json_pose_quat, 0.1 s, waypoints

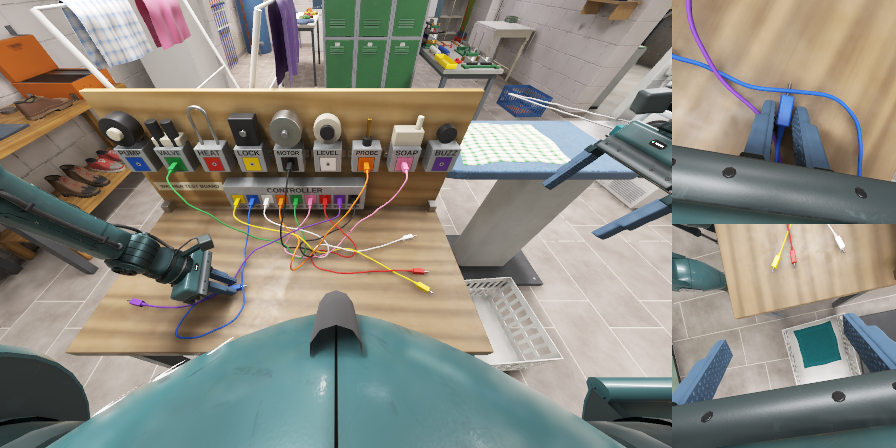R 380 -403 280, -3 43 -90, 100 1 -2, 110. L 358 263 21, 12 -49 -87, -97 -25 1, 19. Base. Head 0 49. Camera 108 0 541, 66 0 -75, 0 -100 0
{"right": {"position": [0.380, -0.403, 0.280], "rotation": [0.167, -0.689, -0.690, -0.148], "gripper": 0.110}, "left": {"position": [0.358, 0.263, 0.021], "rotation": [0.161, 0.764, -0.591, 0.203], "gripper": 0.019}, "base": [0.000, 0.000, 0.000], "head": [0.000, 0.851]}

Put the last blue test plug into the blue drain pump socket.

{"left": {"position": [0.358, 0.263, 0.018], "rotation": [0.158, 0.761, -0.595, 0.206]}, "head": [0.007, 0.845]}
